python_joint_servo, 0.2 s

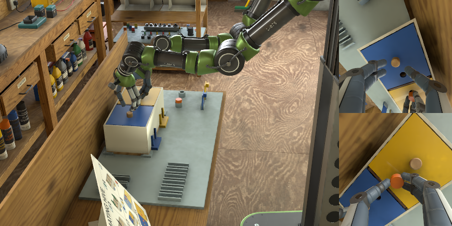R joints -10 20 79 20 -51 140, 688 -95 169, 24 -4 -97, -74 -65 -16, 21, tips 0 -18 145, 12 20 147, -12 20 147. L joints -14 38 57 19 -62 149, 713 35 194, -5 1 -100, 75 -66 -4, 38, tips 0 28 145, 12 -27 147, -12 -27 146. Torso joints 825. Base. Camera 519 1687 1089, 2 -87 -49, -100 0 -4
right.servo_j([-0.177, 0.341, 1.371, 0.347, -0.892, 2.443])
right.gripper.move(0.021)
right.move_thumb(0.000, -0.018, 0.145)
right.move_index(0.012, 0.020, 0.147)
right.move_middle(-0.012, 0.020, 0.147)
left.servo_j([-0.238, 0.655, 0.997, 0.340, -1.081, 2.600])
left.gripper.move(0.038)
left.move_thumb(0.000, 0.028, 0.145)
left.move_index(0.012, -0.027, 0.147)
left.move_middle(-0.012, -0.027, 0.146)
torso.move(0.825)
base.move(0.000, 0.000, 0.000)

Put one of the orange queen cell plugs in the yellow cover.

right.servo_j([-0.178, 0.346, 1.355, 0.349, -0.900, 2.449])
right.gripper.move(0.006)
right.move_thumb(0.000, -0.006, 0.140)
right.move_index(0.012, 0.008, 0.143)
right.move_middle(-0.012, 0.011, 0.144)
left.move_index(0.012, -0.026, 0.147)
